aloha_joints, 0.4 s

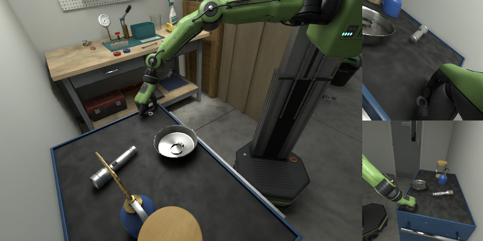R joints -55 93 47 29 116, 326 -745 -4, 5 5 -100, 89 -45 2, 9, tips 18 29 106, 18 63 108, 6 44 71, -10 40 64. Torso joints 769. Camera 895 -473 491, -73 -17 -66, -18 98 -6
[-0.952, 1.615, 0.829, 0.512, 2.031, 0.09, 0.018, 0.029, 0.106, 0.018, 0.063, 0.108, 0.006, 0.044, 0.071, -0.010, 0.040, 0.064, 0.769]

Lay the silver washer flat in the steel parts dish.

[-0.931, 1.627, 0.750, 0.663, 1.943, 0.00, 0.018, 0.034, 0.104, 0.019, 0.056, 0.105, 0.006, 0.044, 0.067, -0.010, 0.040, 0.059, 0.769]
